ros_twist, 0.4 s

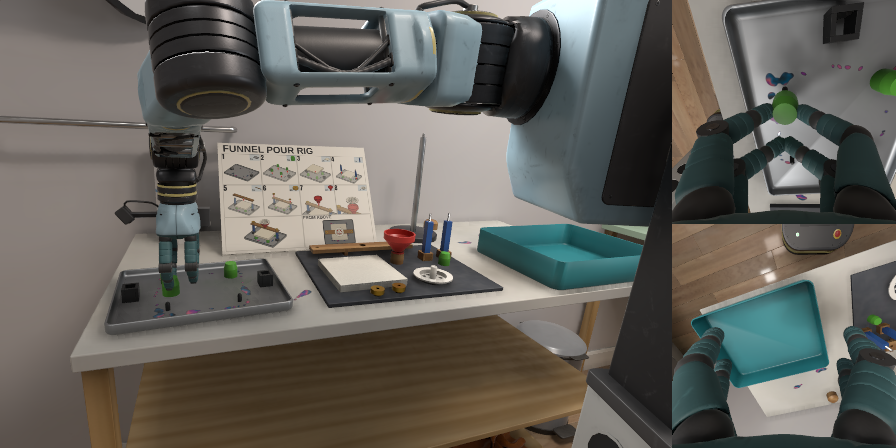R 441 -208 289, 0 0 -100, 0 100 0, 112, tips 19 -66 131, 19 66 131, -19 66 131, -19 -66 131. L 224 620 64, -2 -1 -100, 97 25 -2, 18, tips 18 18 129, 19 -16 130, -19 -4 126, -19 6 126. Base. Camera -390 389 338, 96 -4 -26, -3 -100 6

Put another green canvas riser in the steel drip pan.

right_twist: {linear: {x: 0.000, y: 0.000, z: 0.000}, angular: {x: 0.00, y: 0.00, z: 0.00}}
right_gripper: {position: 0.112}
right_thumb: {thumb_x: 0.000, thumb_y: 0.000, thumb_z: 0.000}
right_index: {index_x: 0.000, index_y: 0.000, index_z: 0.000}
right_middle: {middle_x: 0.000, middle_y: 0.000, middle_z: 0.000}
right_ring: {ring_x: 0.000, ring_y: 0.000, ring_z: 0.000}
left_twist: {linear: {x: -0.001, y: 0.006, z: -0.041}, angular: {x: 0.00, y: 0.00, z: 0.00}}
left_gripper: {position: 0.003}
left_thumb: {thumb_x: 0.000, thumb_y: 0.000, thumb_z: 0.000}
left_index: {index_x: 0.000, index_y: 0.000, index_z: 0.000}
left_middle: {middle_x: 0.000, middle_y: 0.000, middle_z: 0.000}
left_ring: {ring_x: 0.000, ring_y: 0.000, ring_z: 0.000}
cmd_vel: {linear: {x: 0.000, y: 0.000}, angular: {z: 0.000}}
